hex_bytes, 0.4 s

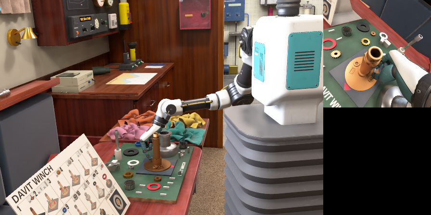R -68 625 1367, 14 97 -21, -98 11 -14, 4, tips 15 32 125, 16 58 126, 7 44 68, -10 41 61, -22 40 55. Base. Camera 677, -1 28 96, 100 4 0

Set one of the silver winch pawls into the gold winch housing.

7FE80E80678C7F57E3FFF800800800800800800800800800800800800800800800800800800
